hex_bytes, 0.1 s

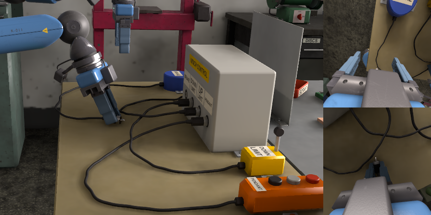R -99 374 1001, 42 91 -8, -19 0 -98, 18. L -104 269 1325, 0 100 0, 20 0 -98, 94. Base. Camera 1250, 2 33 95, 100 -5 0

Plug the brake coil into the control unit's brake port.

81F7F47D8800800800FF5800800800800800800000800800800
